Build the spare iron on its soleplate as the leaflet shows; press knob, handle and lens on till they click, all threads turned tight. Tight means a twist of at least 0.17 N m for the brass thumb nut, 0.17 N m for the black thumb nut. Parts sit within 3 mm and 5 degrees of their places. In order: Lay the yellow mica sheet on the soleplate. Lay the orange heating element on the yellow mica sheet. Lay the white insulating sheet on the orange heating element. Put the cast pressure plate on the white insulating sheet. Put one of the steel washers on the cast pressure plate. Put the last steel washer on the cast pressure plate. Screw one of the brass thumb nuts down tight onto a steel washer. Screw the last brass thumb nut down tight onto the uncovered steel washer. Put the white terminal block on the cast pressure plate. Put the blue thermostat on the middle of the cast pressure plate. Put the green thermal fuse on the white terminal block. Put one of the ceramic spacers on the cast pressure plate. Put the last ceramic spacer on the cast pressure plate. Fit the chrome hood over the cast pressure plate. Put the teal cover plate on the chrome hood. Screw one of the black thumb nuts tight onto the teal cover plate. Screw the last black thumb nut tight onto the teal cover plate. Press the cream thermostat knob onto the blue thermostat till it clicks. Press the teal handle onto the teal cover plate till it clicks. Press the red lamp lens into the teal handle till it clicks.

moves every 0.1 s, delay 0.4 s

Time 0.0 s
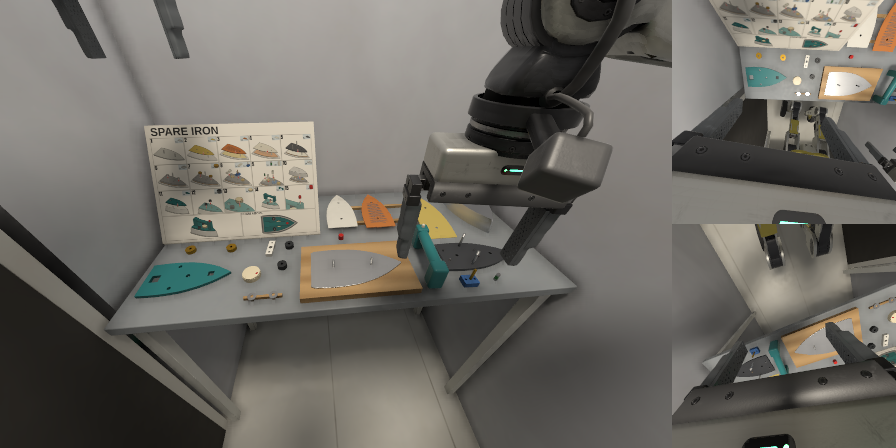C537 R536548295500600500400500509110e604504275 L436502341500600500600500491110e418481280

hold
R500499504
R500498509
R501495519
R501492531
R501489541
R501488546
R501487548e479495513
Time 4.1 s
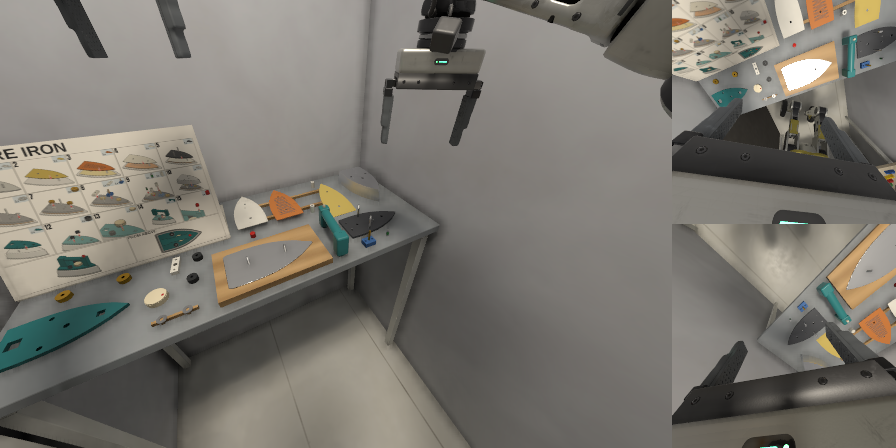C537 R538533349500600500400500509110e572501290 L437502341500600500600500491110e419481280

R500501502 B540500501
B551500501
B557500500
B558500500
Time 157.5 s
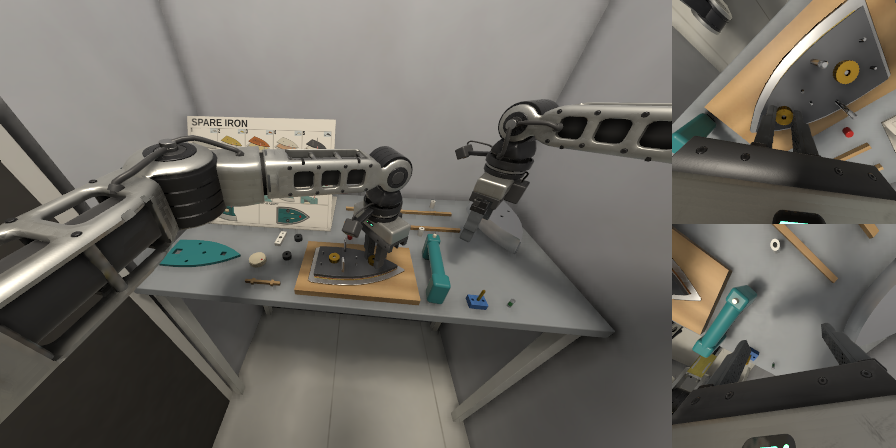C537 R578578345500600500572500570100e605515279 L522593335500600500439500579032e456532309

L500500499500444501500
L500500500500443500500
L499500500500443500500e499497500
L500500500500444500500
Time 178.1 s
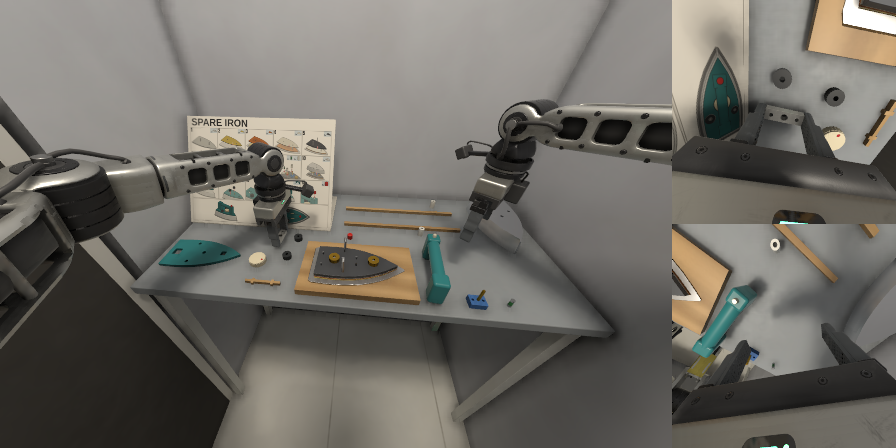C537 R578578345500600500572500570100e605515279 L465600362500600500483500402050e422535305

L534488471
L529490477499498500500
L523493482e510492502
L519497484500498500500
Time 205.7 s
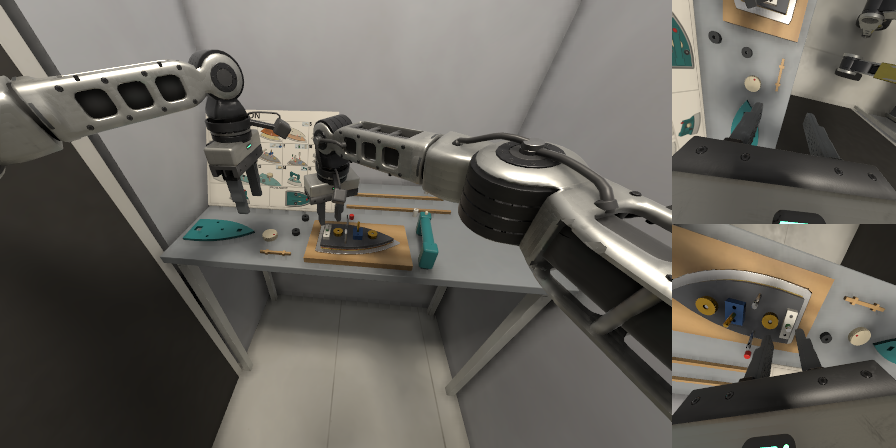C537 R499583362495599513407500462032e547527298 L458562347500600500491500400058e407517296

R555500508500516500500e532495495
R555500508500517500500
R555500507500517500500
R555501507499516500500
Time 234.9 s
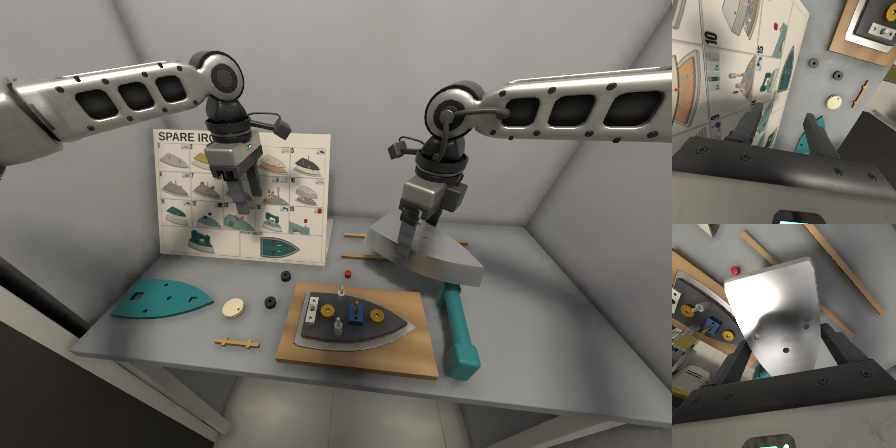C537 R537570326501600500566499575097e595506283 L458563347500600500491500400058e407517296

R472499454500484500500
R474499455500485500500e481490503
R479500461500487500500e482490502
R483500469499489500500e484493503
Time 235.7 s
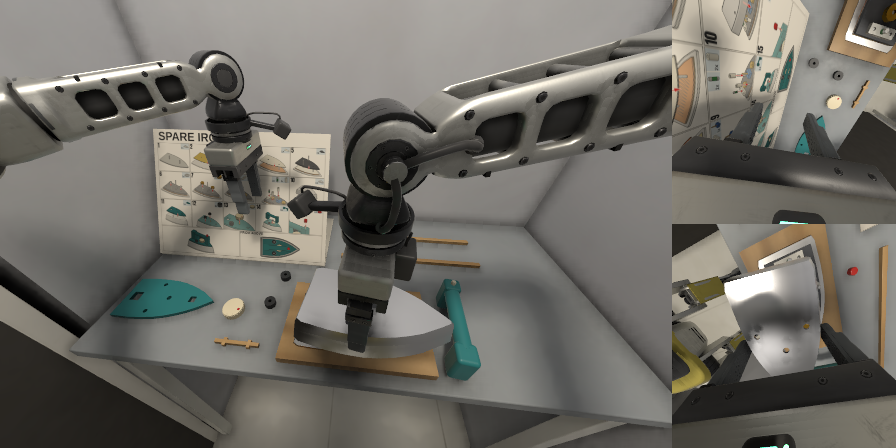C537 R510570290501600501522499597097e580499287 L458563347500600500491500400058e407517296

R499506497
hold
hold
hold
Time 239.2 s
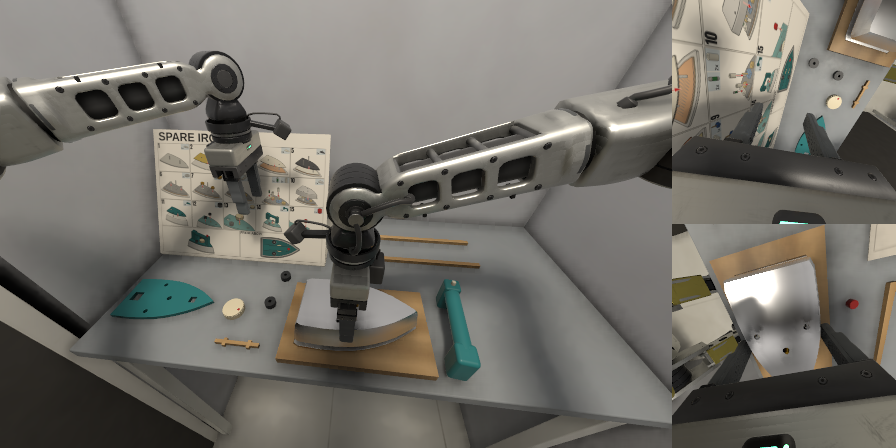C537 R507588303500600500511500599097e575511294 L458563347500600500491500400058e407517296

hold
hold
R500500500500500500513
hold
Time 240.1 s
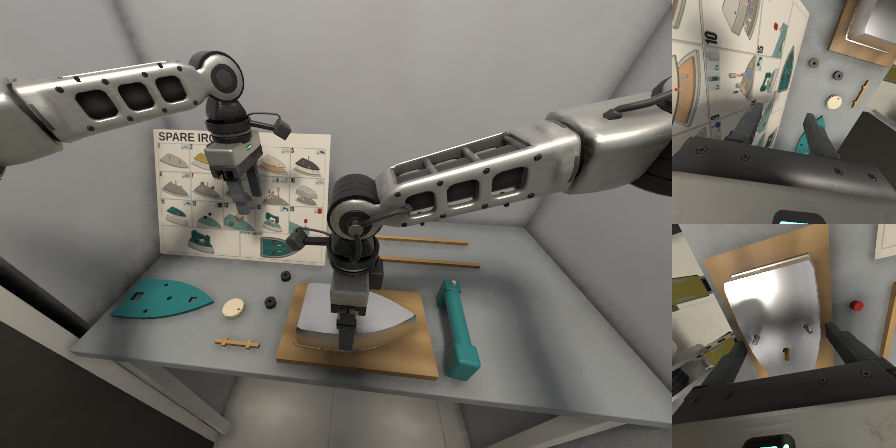C537 R507591303500600500511500599110e575512294 L458563347500600500491500400058e407517296

R510481505500507500500
R517482509500512500500
R523488513500516500500
R528494516500520500500
R533495518500524500500
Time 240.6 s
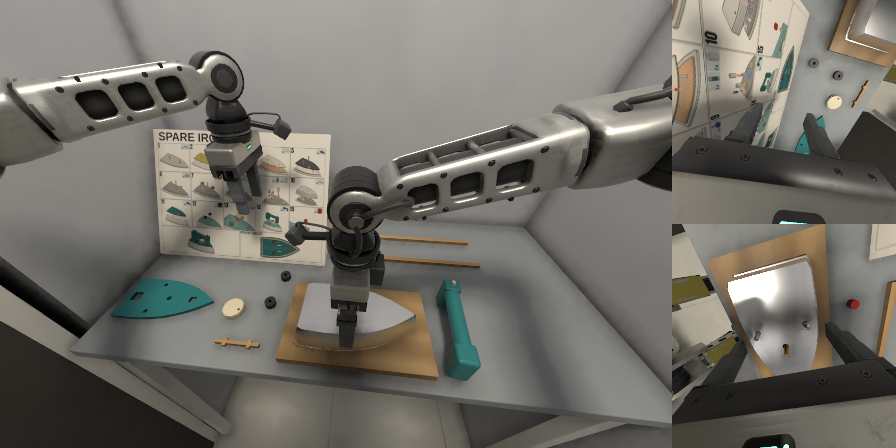C537 R507588303500600500512500599110e575511293 L458563347500600500491500400058e407517296

R536495520500526500500
R537495521500526500500e523497486
R537496520500526500500e521497486
R537495520500527500500
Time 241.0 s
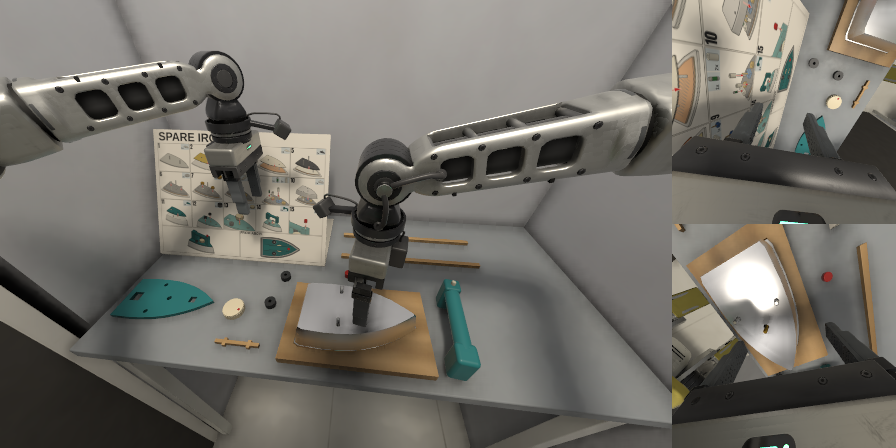C537 R517582308500600500534500594110e584508290 L458563347500600500491500400058e407517296

R538495520500527499500
R537495521500526499500
R537495521500526500500
R537495521500526500500
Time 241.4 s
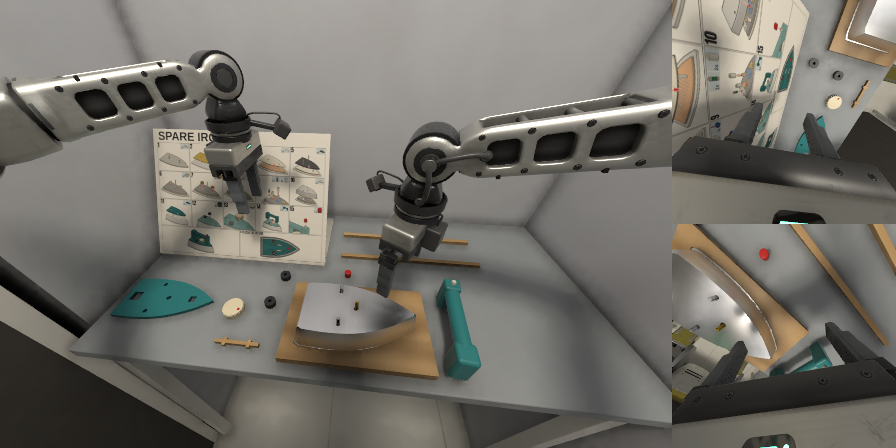C537 R532580317500600500568500574110e594507284 L458563347500600500491500400058e407517296

R535496519500525500500
R530496517500522500500
R525497514500518499500
R522499512500516499500e502499498
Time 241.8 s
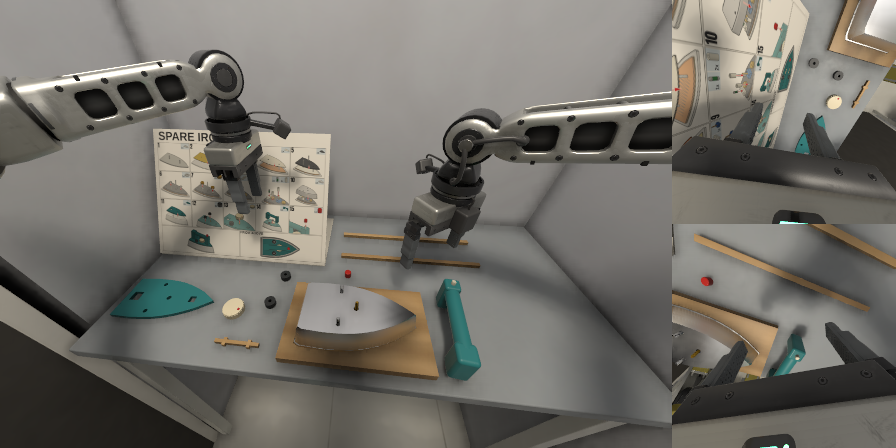C537 R548577326500600500591500541110e602508279 L458562347500600500491500400058e407517296

R518502510500513500500e501499499
R513505507500509500500
R507506504500505499500
hold
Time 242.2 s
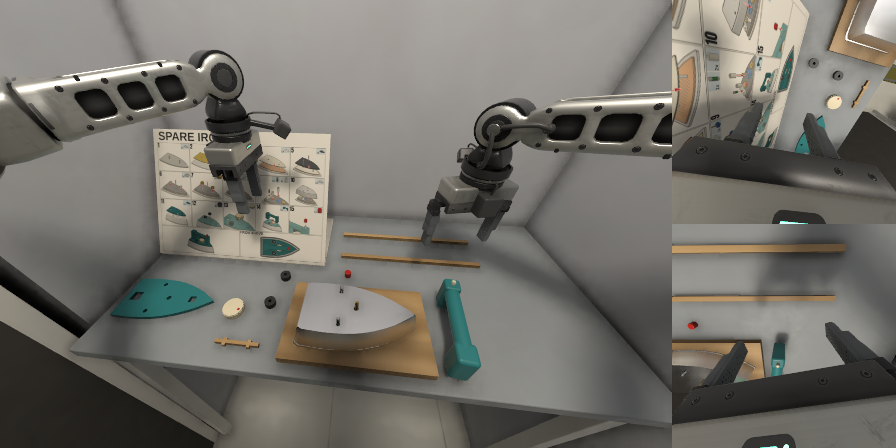C537 R562576333500600500600500509110e605509277 L458562347500600500491500400058e407517296

hold
R500500500
hold
B496500500
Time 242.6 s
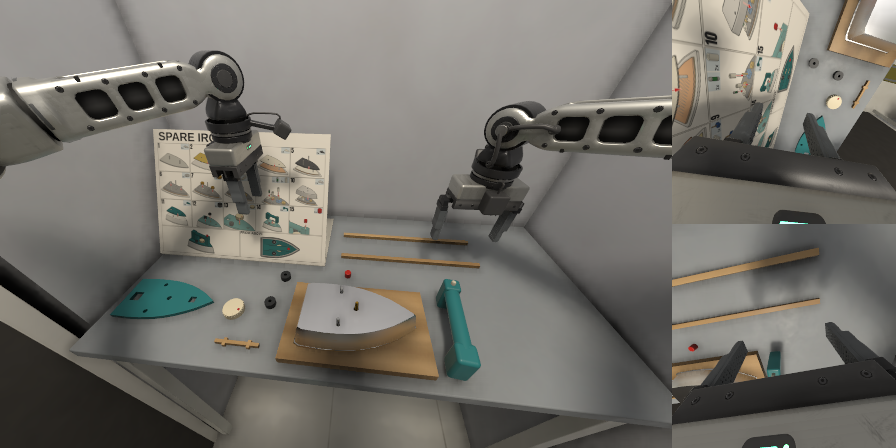C537 R568578336500600499600500494110e605510276 L458563347500600500491500400058e407517296

B487500500
R500499499 B473500500
B460500500
B449500500
B442500500
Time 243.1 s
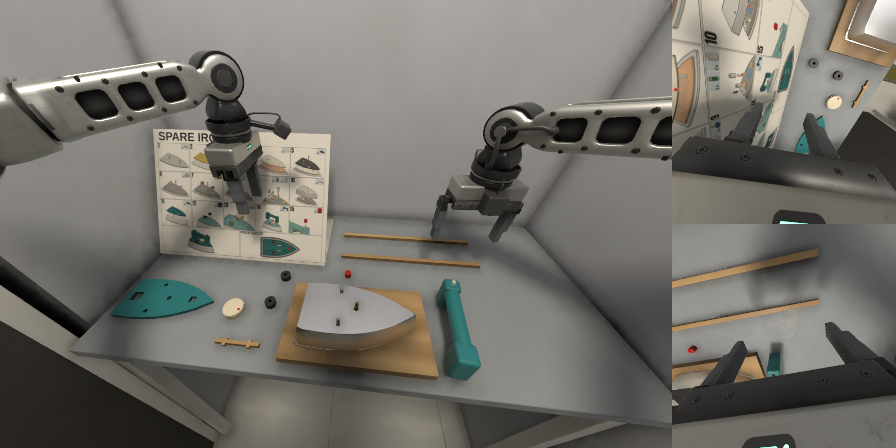C537 R568578336501600500600499494110e605509276 L458563347500600500491500400058e407517296

B438500500
B438500500
B442500500
B448500500
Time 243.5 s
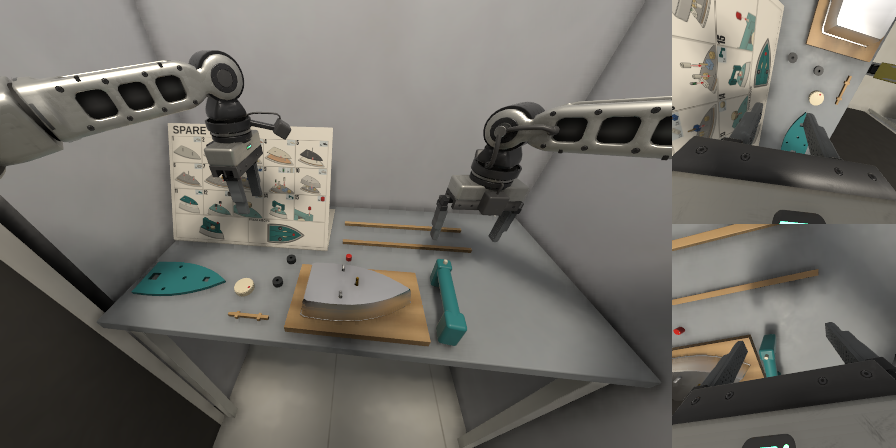C537 R568578336501600500600499494110e605509276 L458563347500600500491500400058e407517296

B458500500
B470500500
B485500500
hold
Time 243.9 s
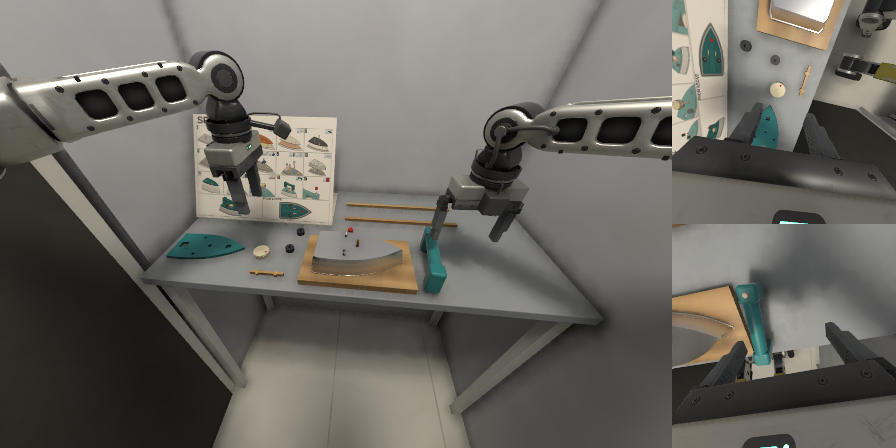C537 R568578337501600500600499495110e605510277 L458563347500600500491500400058e407517296

hold
hold
hold
hold
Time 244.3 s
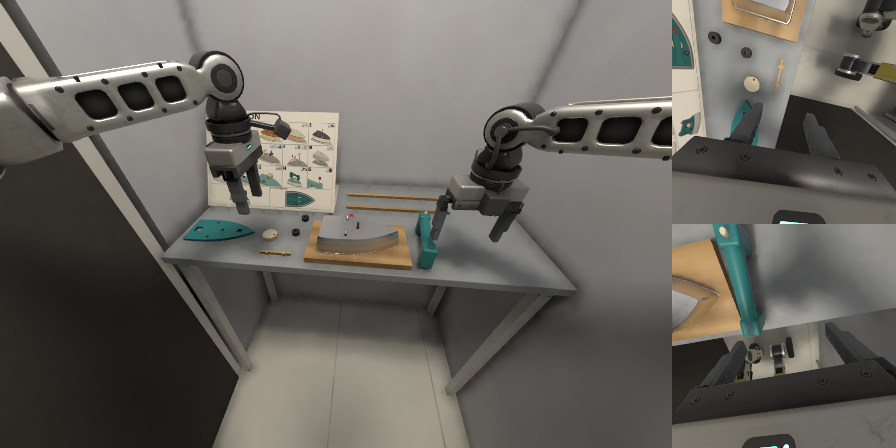C537 R568578337501600500600499494110e605510277 L458562347500600500491500400058e407517297

hold
L499501503500495500540
L497503506500489500540
L495507512500480500540
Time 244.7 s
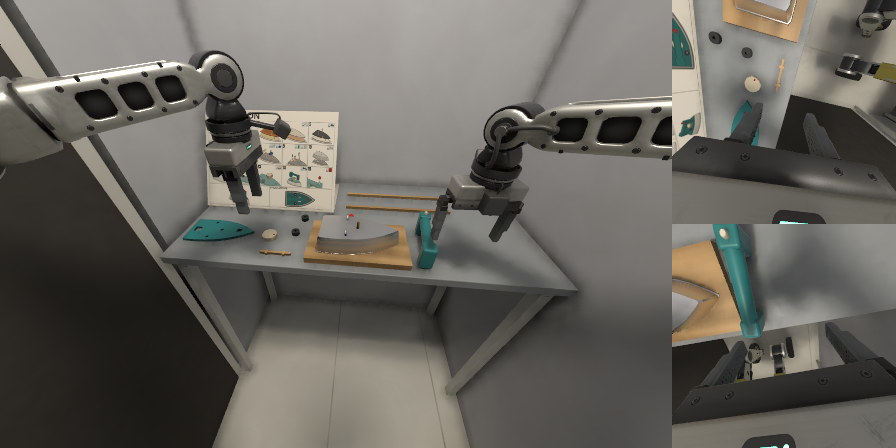C537 R568578336501600500600499494110e605510277 L458563347500600500491500400058e407517296

L492510516500472500500
L490511519500466500500
L489512520500463500500e507502505
L489512520500462500500
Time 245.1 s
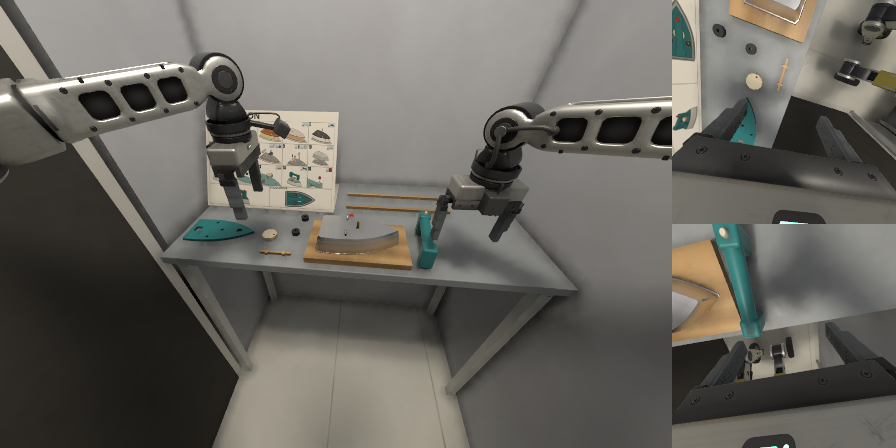C537 R568578336501600500600499494110e605510277 L457564349500600500502500400098e407518296

L488512519500462500500
L487513518500461501500
L486512517500461501500
L486512515500462500500e505503502
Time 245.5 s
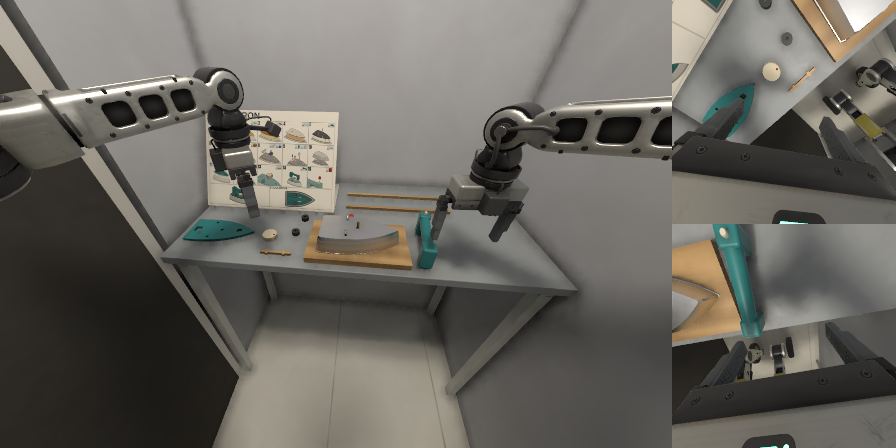C537 R568578336501600500600499495110e605510277 L452569357500600500551500414106e410520298

L485512514501462500500
L484511512501461500500
L483512510500461500500
L482512508500462500500
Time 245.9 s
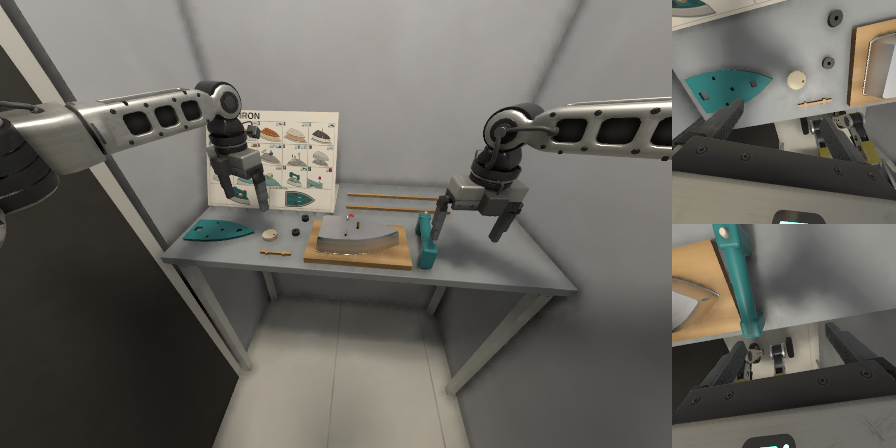C537 R568578336501600500600499495110e605510277 L447574364500600499590500456106e413522301

L481513507500462500500
L480512506500461500500e499503500
L479512504500461501500
L479511502500462501500
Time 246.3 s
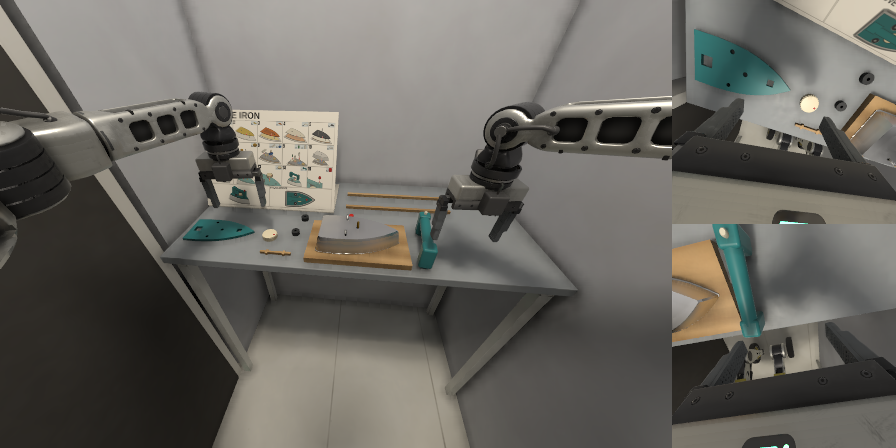C537 R568578336501600500600499495110e605509277 L440579369500600500599500512106e415524302

L477513500500462500500
L476513498500461500500
L475513496500462500500
L477513496500465500500e490503495
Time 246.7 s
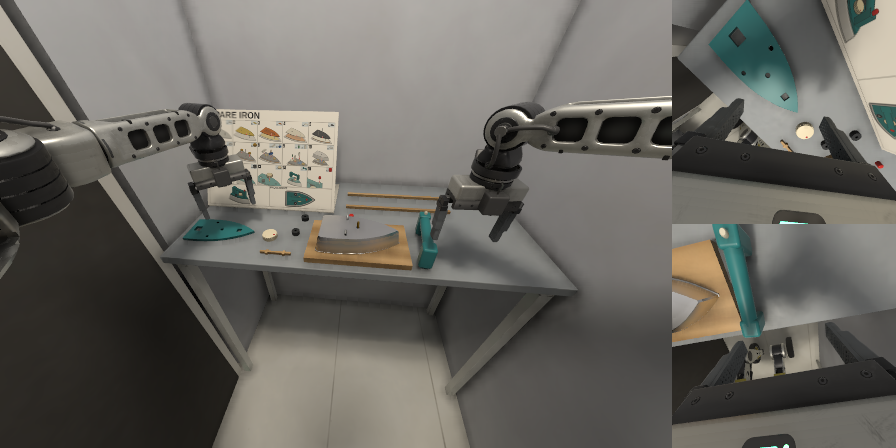C537 R568578336501600500600499494110e605509277 L431584371500600500577500564106e414526302

L480514497500469500500
L488513498500480500500
L494512499500490500500
L498508500
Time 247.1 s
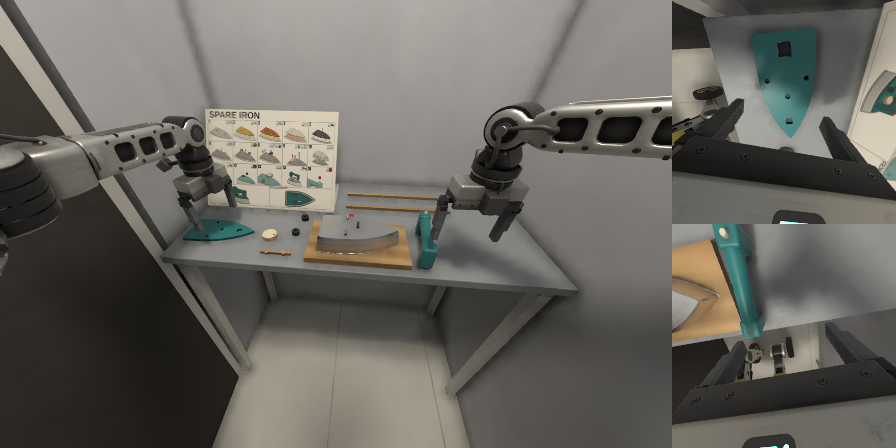C537 R568578336501600500600499494110e605509276 L421590370500600500530500595106e410529300

hold
hold
hold
hold
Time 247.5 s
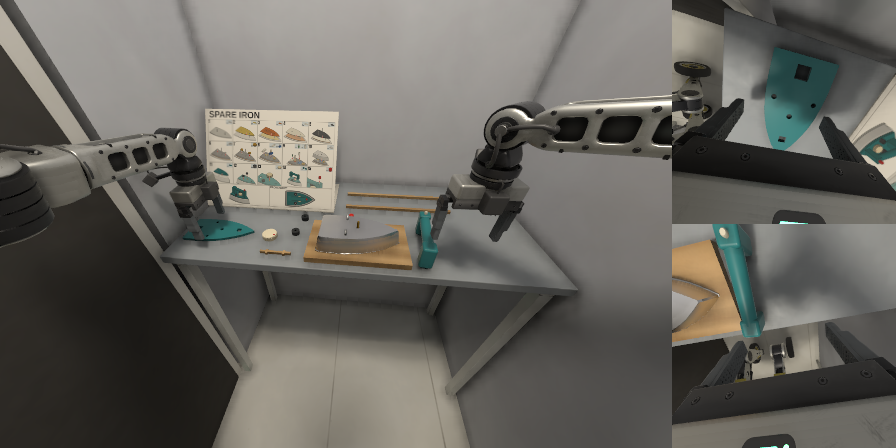C537 R568577336501600500600499494110e605509276 L416595370501600500504500600106e408531299

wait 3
L501500501
hold
L500500500
hold
L500500500
L501504503
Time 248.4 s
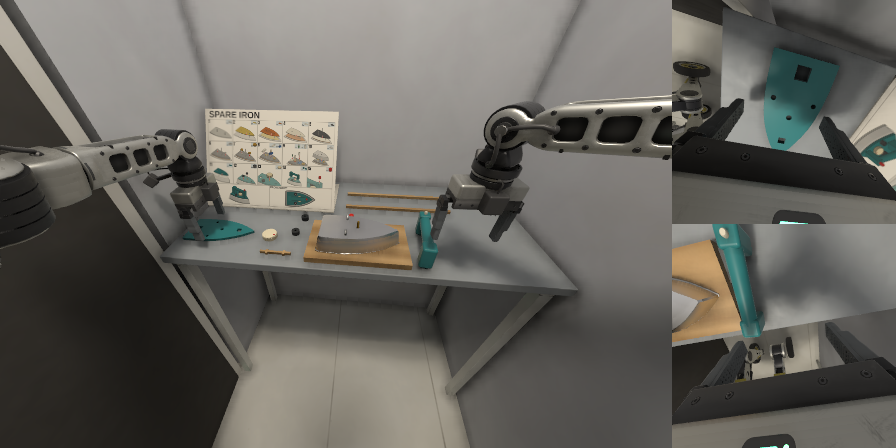C537 R568577336501600500600499495110e605509276 L416595370500600500505500600106e408531299

L502508505
L502513507500501501500
L502516507
L501514504
L500510501
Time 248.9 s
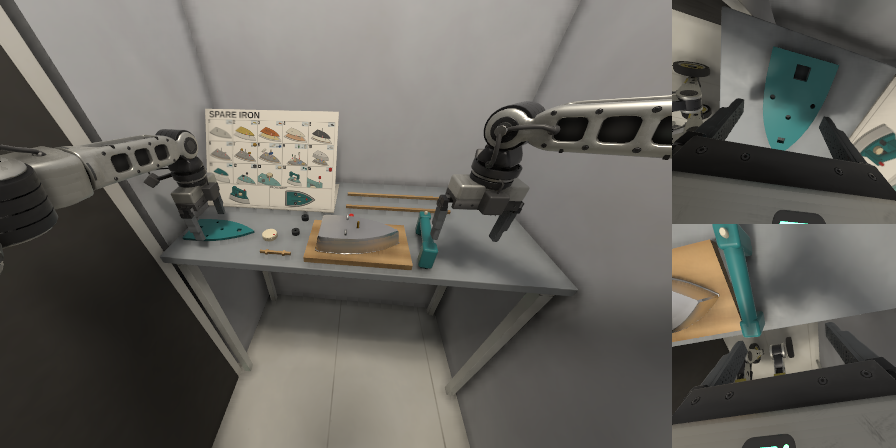C537 R568577336501600500600499495110e605509277 L416596370501600500505500600106e409532299

hold
hold
L500501500
hold
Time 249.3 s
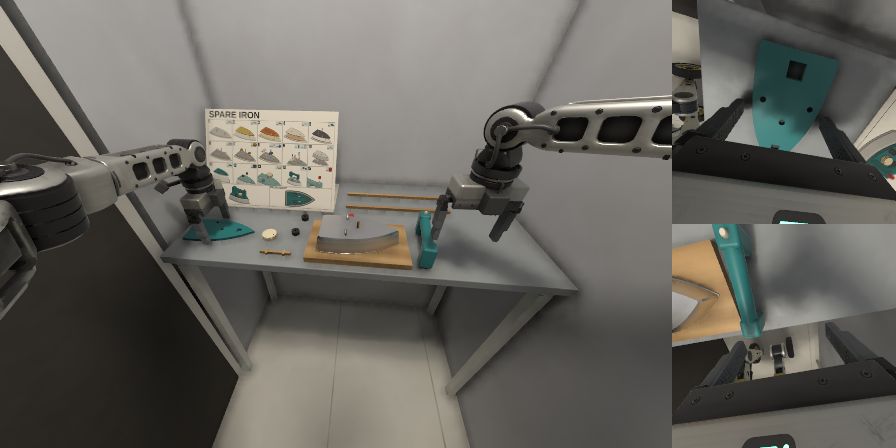C537 R568578336501600500600499495110e605509276 L417602373500600500506500600106e414536302

hold
L500501500500500500470
hold
hold
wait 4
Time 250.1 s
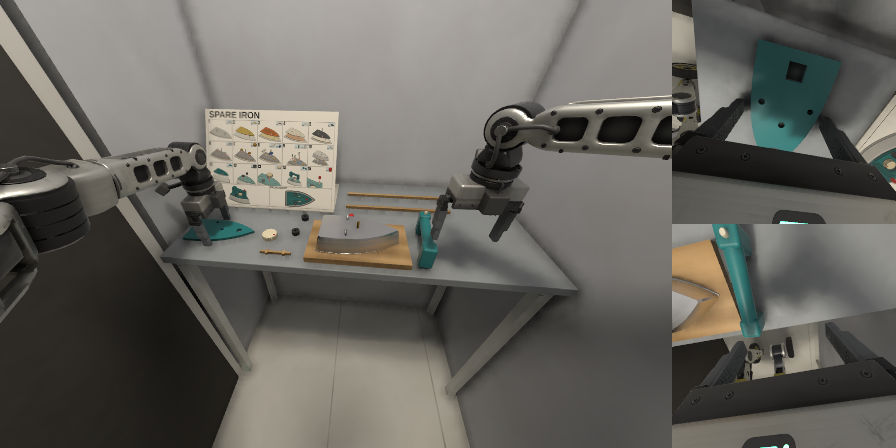C537 R568577336501600500600499494110e605509277 L417602373500600500506500600106e413536302

hold
L501498500
L501492500
L506481498
L515472494
L527470490e490479494
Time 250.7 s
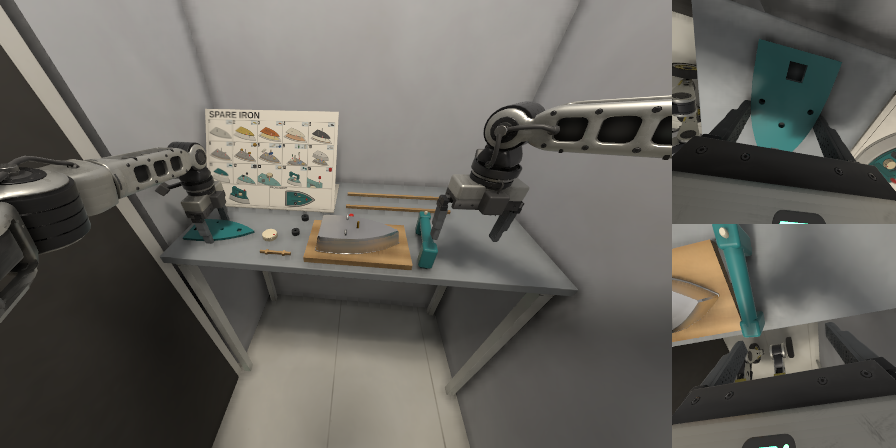C537 R568577336501600500600499494110e605509277 L417602373500600500506500600086e413536302

L537476486e494480497
L544483484499501500500
L548488482
L549489481500501499500
